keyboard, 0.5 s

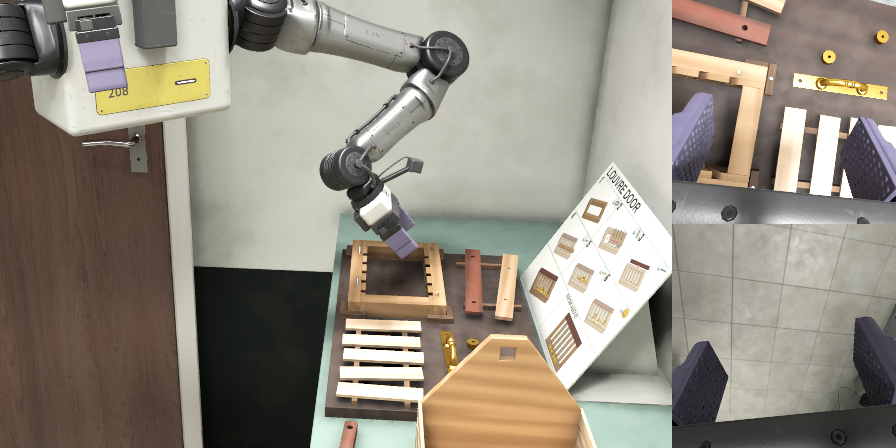R -244 210 878, 13 99 -7, 28 -10 -96, 94. L 141 632 1398, 66 75 -3, -3 -1 -100, 94. Base. Camera 840, 1 40 92, 100 -2 0

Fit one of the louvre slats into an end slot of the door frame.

L> a1 f48 s15 j2 x39
